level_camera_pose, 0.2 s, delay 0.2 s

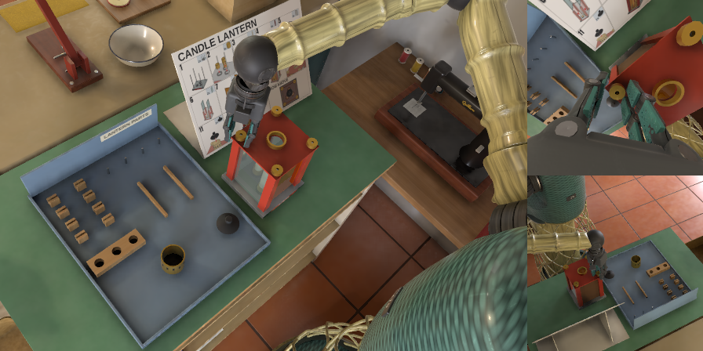R 89 841 622, -1 100 1, 97 1 -24, 34. Base. Camera 1056, 14 85 51, 99 -17 0
R522710406499600501597501476034 B500500500

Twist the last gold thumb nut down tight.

R522710406499600501586501552033
